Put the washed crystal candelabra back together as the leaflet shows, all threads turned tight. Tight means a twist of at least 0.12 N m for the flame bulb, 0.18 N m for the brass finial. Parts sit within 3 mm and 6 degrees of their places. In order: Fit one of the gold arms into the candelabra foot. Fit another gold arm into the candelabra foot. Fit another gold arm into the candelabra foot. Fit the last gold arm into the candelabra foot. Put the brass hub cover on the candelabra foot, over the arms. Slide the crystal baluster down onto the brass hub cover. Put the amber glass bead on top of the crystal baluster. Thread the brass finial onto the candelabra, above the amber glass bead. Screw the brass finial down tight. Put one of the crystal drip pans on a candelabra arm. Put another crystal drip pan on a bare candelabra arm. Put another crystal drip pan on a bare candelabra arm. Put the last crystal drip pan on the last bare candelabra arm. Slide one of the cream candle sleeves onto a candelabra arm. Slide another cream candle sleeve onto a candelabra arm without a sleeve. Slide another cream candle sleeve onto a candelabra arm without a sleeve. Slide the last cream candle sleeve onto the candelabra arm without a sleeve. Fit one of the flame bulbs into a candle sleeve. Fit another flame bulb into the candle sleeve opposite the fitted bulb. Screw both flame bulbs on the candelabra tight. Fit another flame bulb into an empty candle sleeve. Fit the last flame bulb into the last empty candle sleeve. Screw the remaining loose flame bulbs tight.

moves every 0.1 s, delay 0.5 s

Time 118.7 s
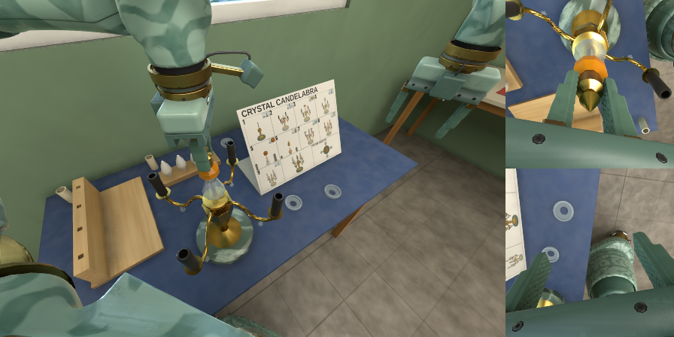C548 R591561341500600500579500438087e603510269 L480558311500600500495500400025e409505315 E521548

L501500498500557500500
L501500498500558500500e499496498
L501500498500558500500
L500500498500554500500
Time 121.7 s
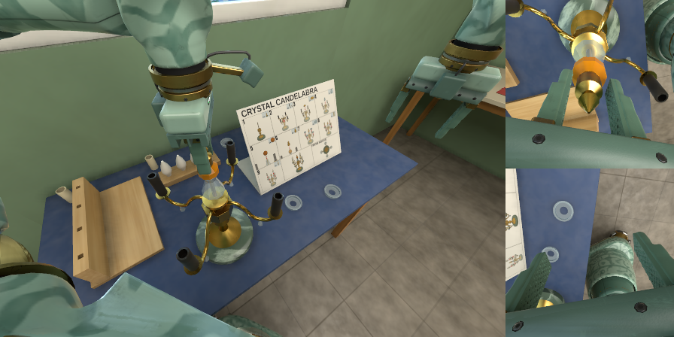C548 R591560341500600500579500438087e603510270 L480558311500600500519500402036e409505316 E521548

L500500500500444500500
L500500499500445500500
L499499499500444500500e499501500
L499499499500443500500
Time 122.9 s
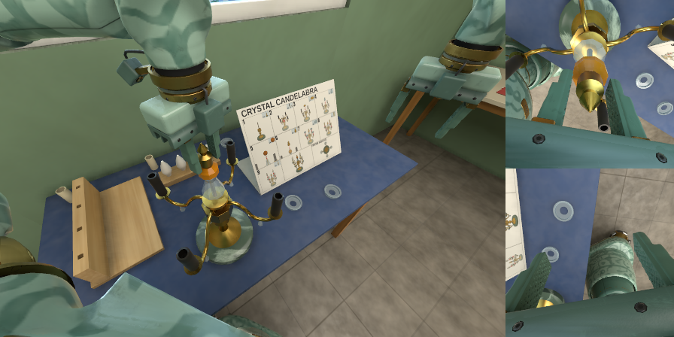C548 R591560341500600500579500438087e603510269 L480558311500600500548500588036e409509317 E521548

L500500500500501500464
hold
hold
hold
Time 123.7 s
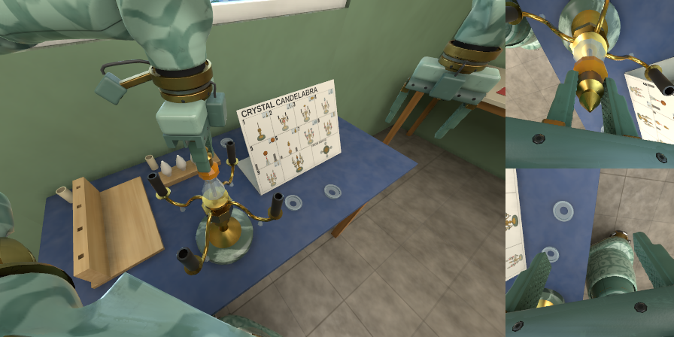C548 R591561341500600500579500438087e603511270 L480558311500600500501500600025e409509318 E521548

L499499499500522500500
L499499499500545500500
L500499499500555500500
L500499499500556500500
L500499500500556500500e499494497
L500499500500556500500
L500499500500556500500
L500499500500556500500
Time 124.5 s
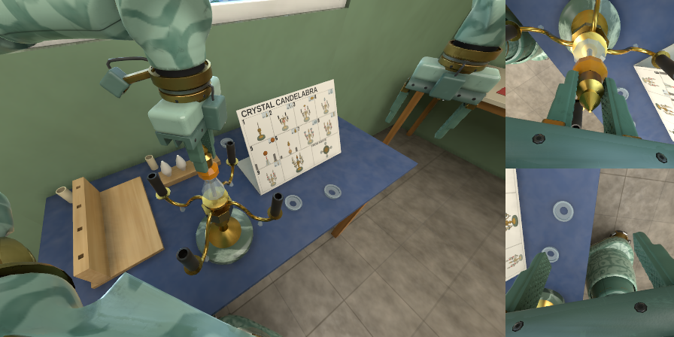C548 R591561341500600500579500438087e603511270 L480558311500600500532500595025e409509317 E521548

L500499500500556500500
L501499500500556500500
L501499500500556500500e501495498
L501499500500556500500
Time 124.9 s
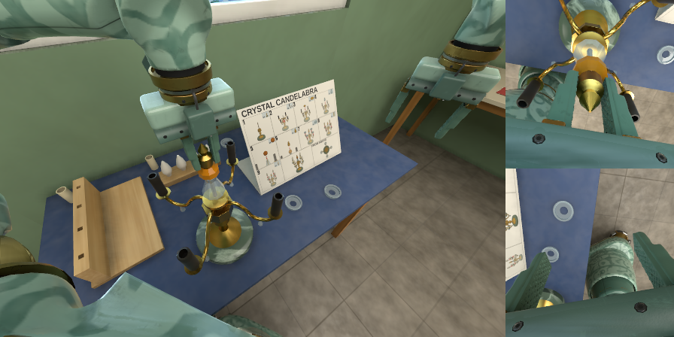C548 R591561341500600500579500438087e603511270 L480558311500600500590500543025e409507317 E521548

L501500500500556500500
L501500500500556500500
L501500499500557500500
L502500499500556500500e500495498
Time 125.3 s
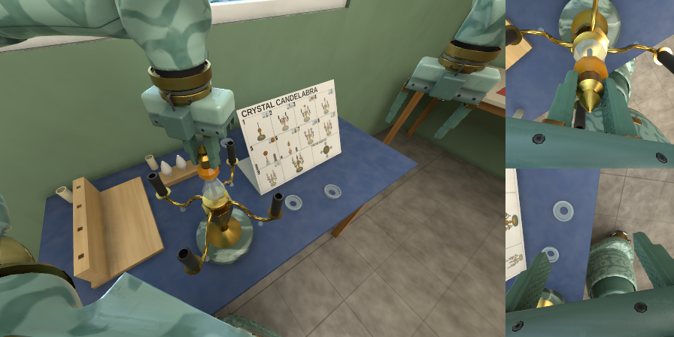C548 R591561341500600500579500438087e603511270 L480558311500600500593500463025e409507316 E521548

L502500499500555500500
L502500499500556500500
L501500499500557500500
L501500498500556500500
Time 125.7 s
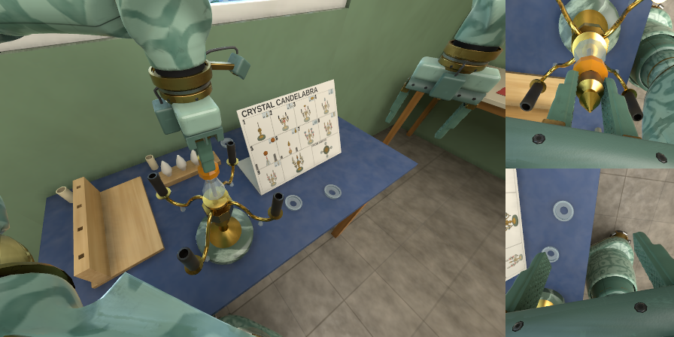C548 R591561341500600500579500438087e603511270 L480558311500600500538500407025e409506316 E521548

L501500498500556500500
L501500498500556500500e501496498
L501500498500556500500
L501500498500556500500
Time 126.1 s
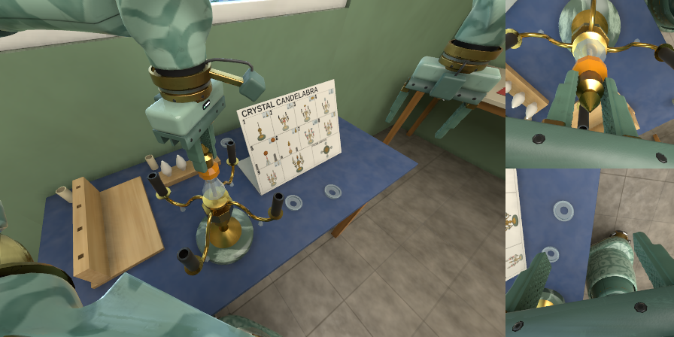C548 R591560341500600500579500438087e603510269 L480558311500600500459500409025e409504315 E521548

L501500498500555500500
L500500498500552500500
L500500498500533500500
L500500498500513500511
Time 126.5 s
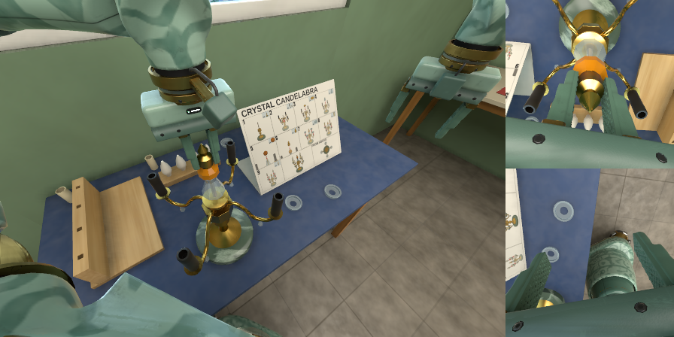C548 R591560341500600500579500438087e603510269 L480558311500600500406500467025e409503314 E521548

hold
hold
hold
hold
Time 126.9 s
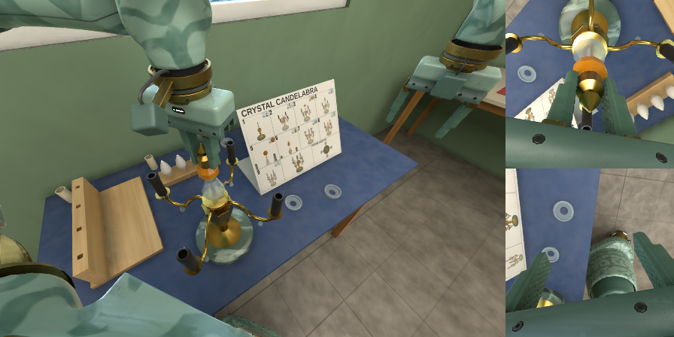C548 R591560341500600500579500438087e603510269 L480558311500600500410500544025e409503314 E521548

hold
L500499499500496500500
L500499499500477500500e501497499
L500499500500457500500
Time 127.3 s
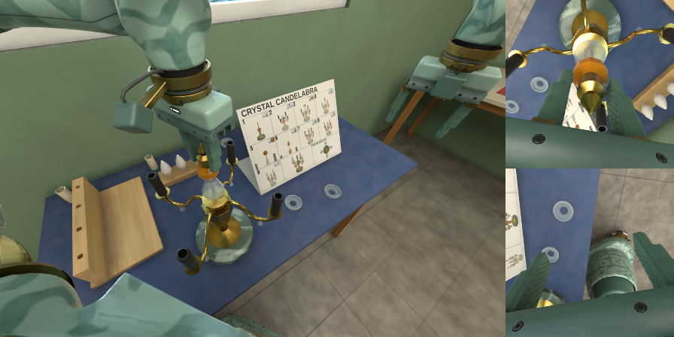C548 R591560341500600500579500438087e603510269 L480558311500600500416500554036e408503314 E521548

L500500500500446500500
L500500499500444500500
L500500499500444500500
L500499500500444500500
L500499500500445500500e499500500
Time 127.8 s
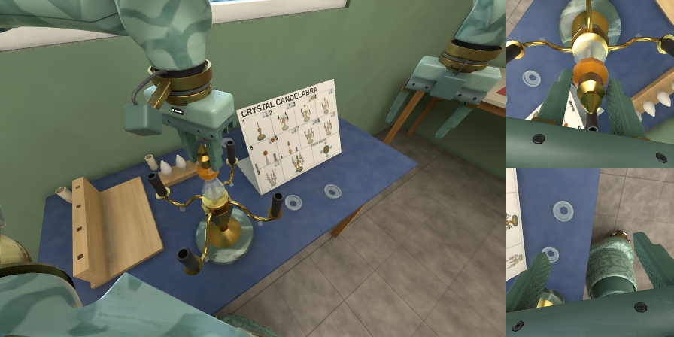C548 R591561341500600500579500438087e603511269 L480558311500600500406500535036e409503314 E521548

L500500500500444500500
L500500499500445500500
L500500499501444500500
L500499500501444500500
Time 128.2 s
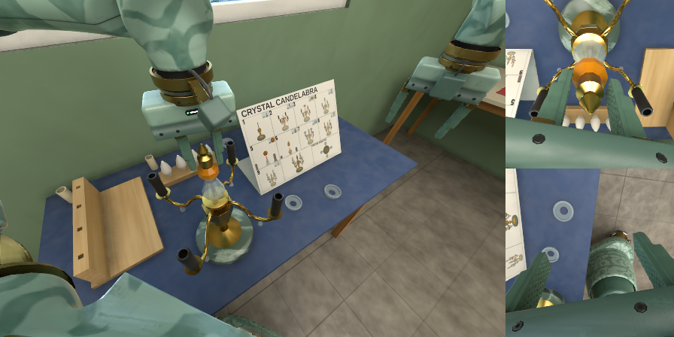C548 R591561341500600500579500438087e603510270 L480559311500600500410500456036e409504315 E521548

L500499500500444500500e498501500
L500500500500444499500
L500500500500445500500
L500499499500445500500
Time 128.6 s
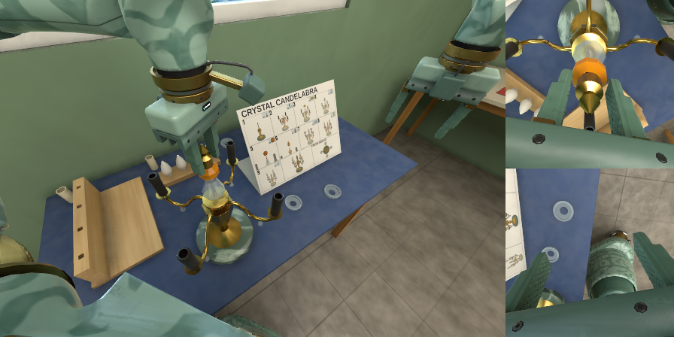C548 R591561341500600500579500438087e603511270 L481559311500600499469499405036e409505316 E521548

L500499499500444500500
L499500499500443500500e500501500
L499500500500444500500
L499500500500444500500
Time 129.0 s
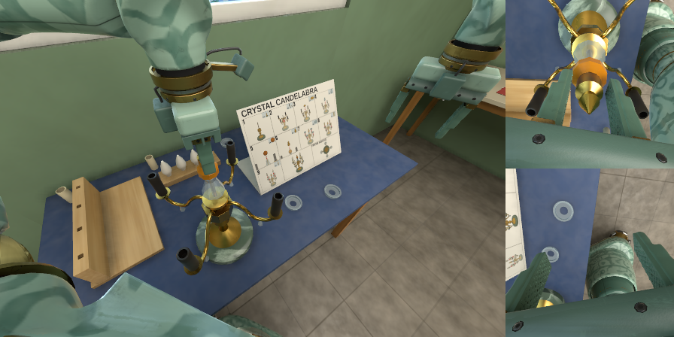C548 R591561341500600500579500438087e603510270 L481558311501600500548500412036e409505316 E521548

L500500499500444501500
L500499499500443501500
L500499499500444500500e500500500
L499500499500444500500
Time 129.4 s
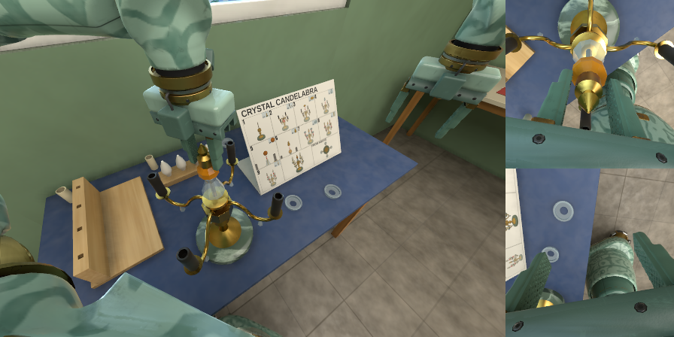C548 R591561341500600500579500438087e603510270 L480558311501600500597499474036e409507316 E521548

L499500499500444500500
L500500499500444500500
L500499499500448500500
L500499499500467500500
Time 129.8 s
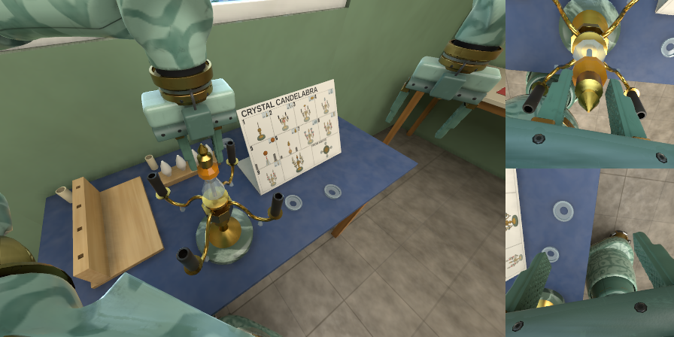C548 R591561341500600500579500438087e603510269 L480558311500600500585500552036e409508317 E521548

L500500499500487500500
hold
hold
L500499500500501500464
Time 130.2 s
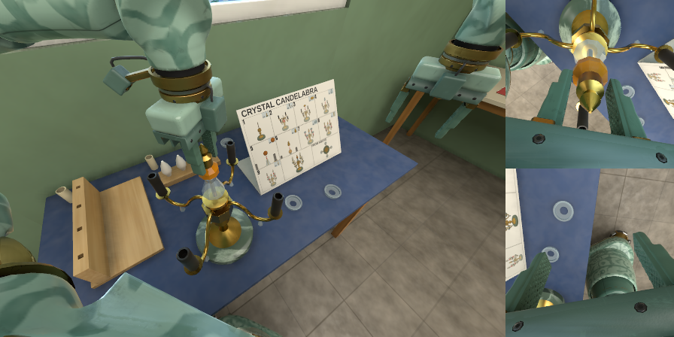C548 R591561341500600500579500438087e603510269 L480558311500600500521500598036e409509317 E521548

hold
L499499499500500500500
hold
hold
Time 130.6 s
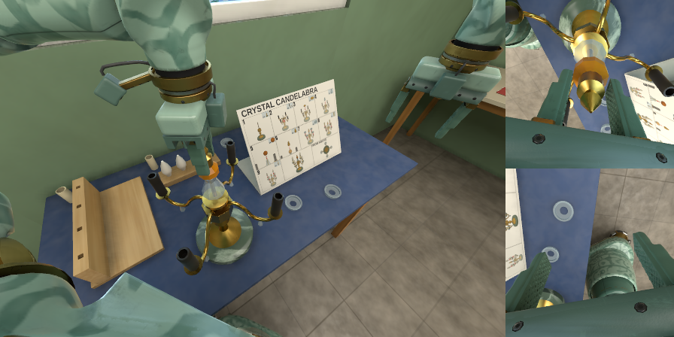C548 R591560341500600500579500438087e603510270 L480558311500600500501500600036e409510318 E521548

hold
hold
hold
L499500499500522500500
L499500499500545500500
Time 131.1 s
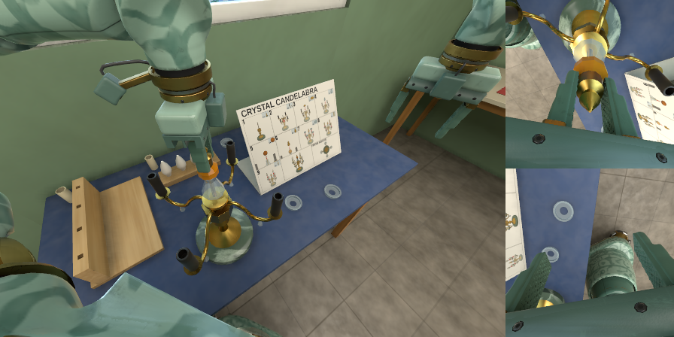C548 R591561341500600500579500438087e603510269 L480558311500600500501500600025e409510318 E521548

L499500499500555500500e500494497
L500500500500556500500
L500500500500555500500
L500500500500555500500
L500500500500556500500
L500500500500556500500
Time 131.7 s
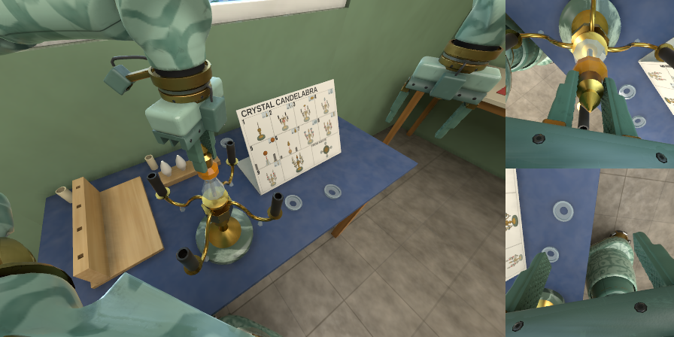C548 R591561341500600500579500438087e603510270 L480558311500600500541500591025e409509318 E521548

L500500500500556500500e500494497
L501500500500556500500
L501500500500555500500
L501500500500556500500
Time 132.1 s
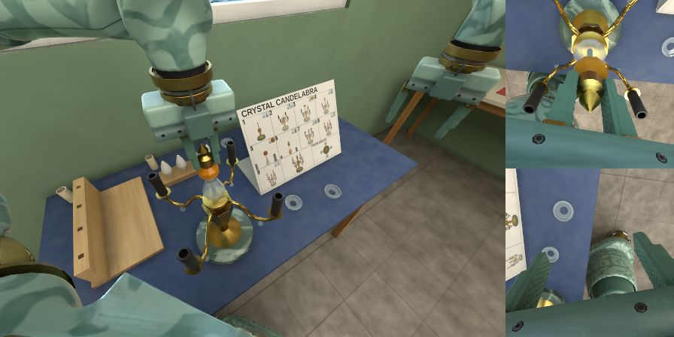C548 R591561341500600500579500438087e603511270 L480559311500600500594500533025e409508317 E521548

L501500500500556500500
L501500500500556499500
L502500500500555499500
L502500499500556500500e500495498
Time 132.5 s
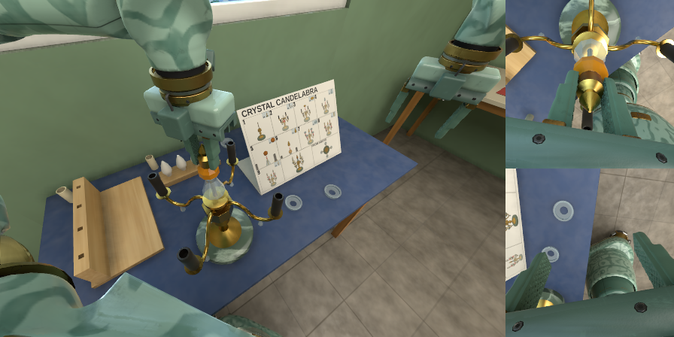C548 R591561341500600500579500438087e603510270 L480559311500600500589500454025e409506316 E521548

L502500499500556500500
L502500499500556500500
L501500499500556500500
L501500498500556500500
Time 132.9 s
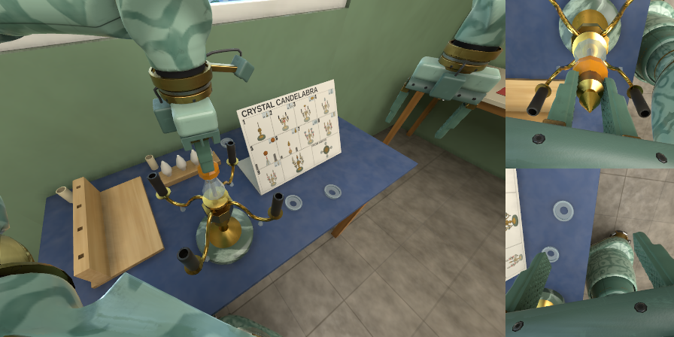C548 R591561341500600500579500438087e603511270 L480559311500600500528500404025e409506316 E521548

L501500498500556500500
L501500498500556500500e502497499
L501500498500556500500
L501500498500556500500
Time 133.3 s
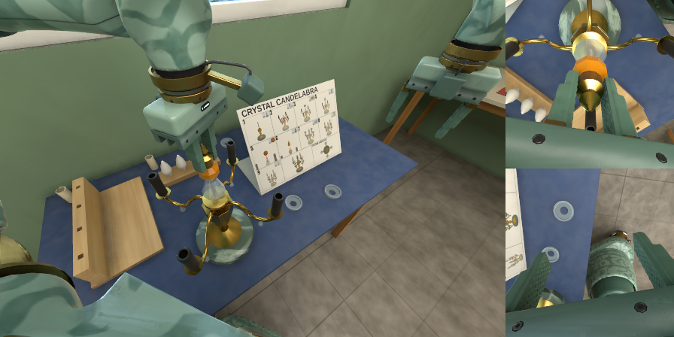C548 R591560341500600500579500438087e603510269 L480558311500600500450500413025e409504315 E521548

L500500498499557500500
L500500498500553500500e501495497
L500500498500533500500
L500500498500513500511
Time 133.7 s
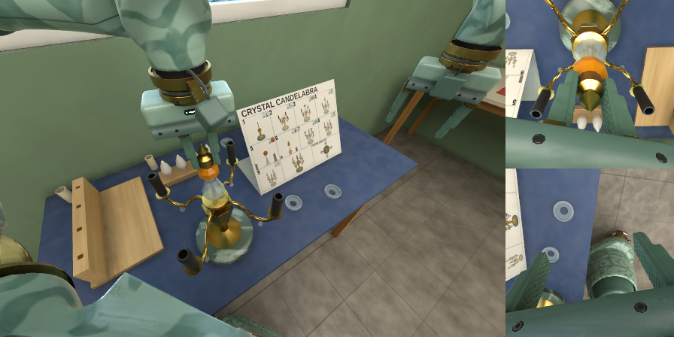C548 R591560341500600500579500438087e603510269 L480559311500600500403500476025e409504315 E521548

hold
hold
hold
hold
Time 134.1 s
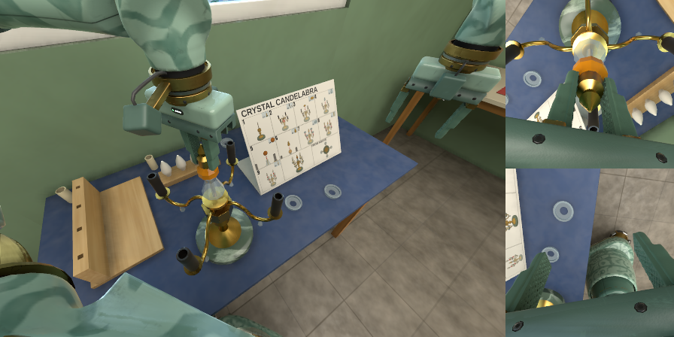C548 R591561341500600500579500438087e603510269 L480559311500600500414500550025e408503314 E521548

hold
L500499499500496500500
L500499499500477500500
L500500500500457500500
L500500500500446500500
L500500500500444500500
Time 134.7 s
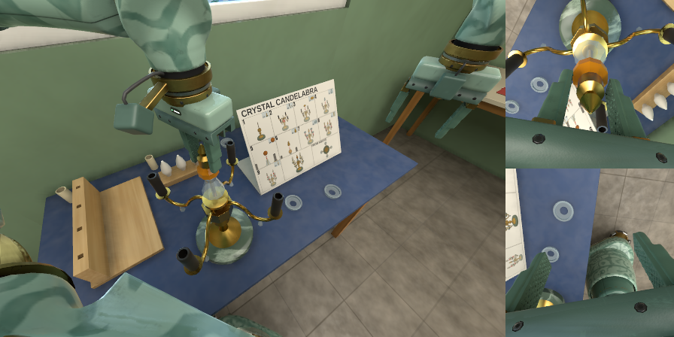C548 R591560341500600500579500438087e603510269 L480559311500600500416500554036e408502314 E521548

L500499499500444500500
L500499499500444500500
L500500500500444500500
L500500500500445500500e500500500
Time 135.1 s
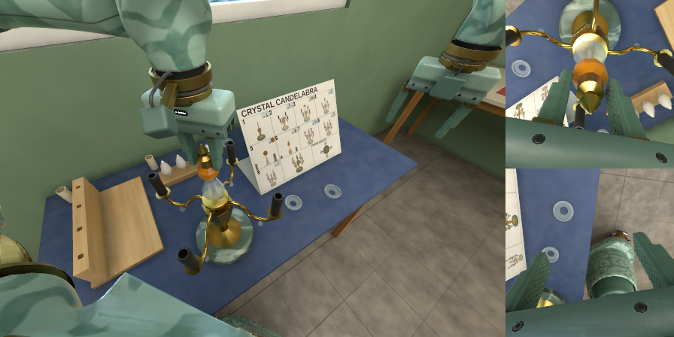C548 R591560341500600500579500438087e603510270 L480559311500600500401500516036e408503314 E521548

L500500500500444500500
L500499499500443500500
L500499499500444500500
L500500500501444500500
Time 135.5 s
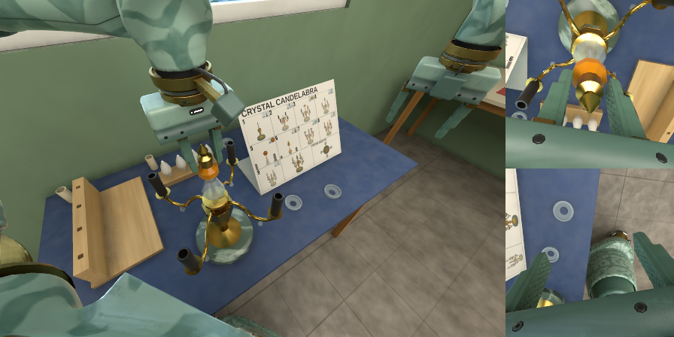C548 R591560341500600500579500438087e603510270 L480559311500600500421500439036e409504315 E521548

L500500500501444500500
L500499500500444500500e500500500
L500499499500444500500
L499500499500445500500
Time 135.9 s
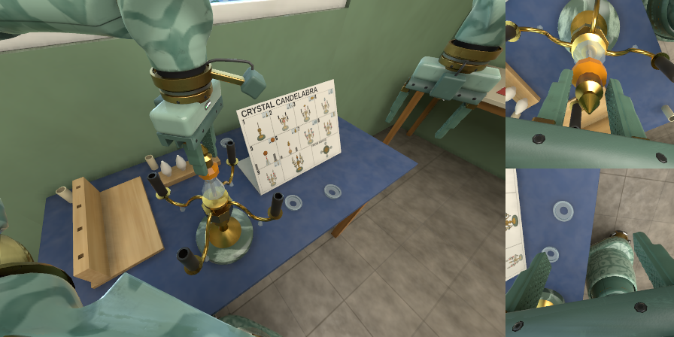C548 R591561341500600500579500438087e603510270 L480559311500600499489499401036e409505315 E521548

L499500499500444500500
L499500500500444500500
L500500500500444500500e501500500
L500499499500444500500
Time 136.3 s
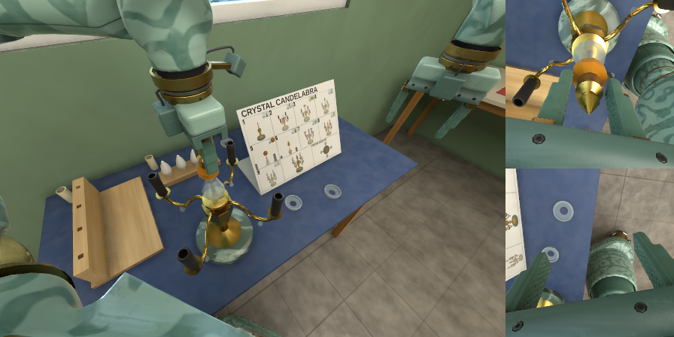C548 R591561341500600500579500438087e603510270 L481559311500600500565500424036e409506316 E521548

L500499499500444500500
L499500499500443500500
L499500499500444500500
L500500499500444500500
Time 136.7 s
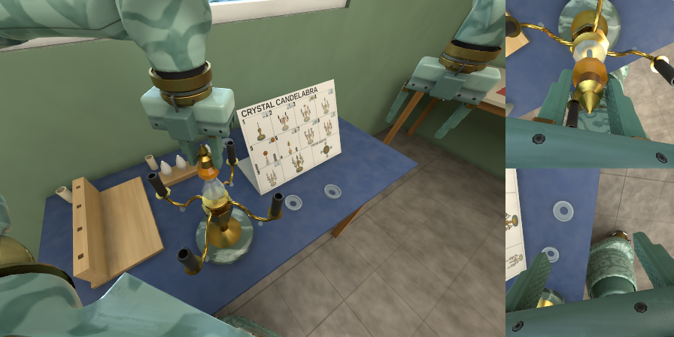C548 R591561341500600500579500438087e603510270 L480559311500600500600500494036e409507317 E521548

L500499499500444500500
L500499499500448500500e502501501
L500500499500467500500
L500500499500487500500
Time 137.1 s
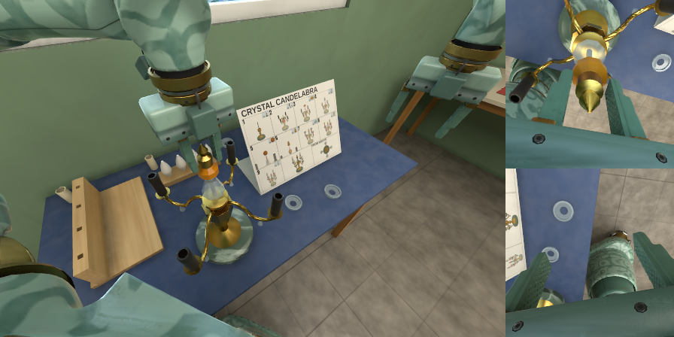C548 R591560341500600500579500438087e603510269 L480559311500600500573499569036e409508317 E521548

hold
hold
L500499500500500500464
hold
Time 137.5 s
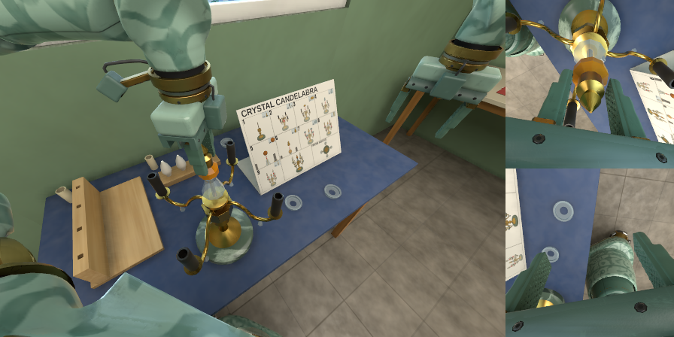C548 R591560341500600500579500438087e603510269 L480559311500600501506499600036e409509318 E521548

hold
hold
hold
hold
